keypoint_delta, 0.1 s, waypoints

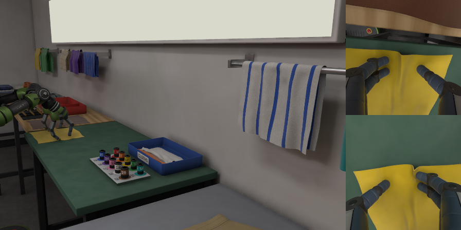R -579 465 1636, 9 99 5, -85 11 -52, 49, tips 0 -34 145, 12 31 146, -12 33 147. L -682 465 1802, 9 99 6, 83 -11 55, 50, tips 0 34 145, 12 -34 147, -12 -33 146. Base. Camera 487, 0 21 98, 100 0 0

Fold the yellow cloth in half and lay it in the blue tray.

R505500503495502499503500503t500499500i500498500m500499500 L506500504494502497502500501t500500500i500504500m500500500 B500501500
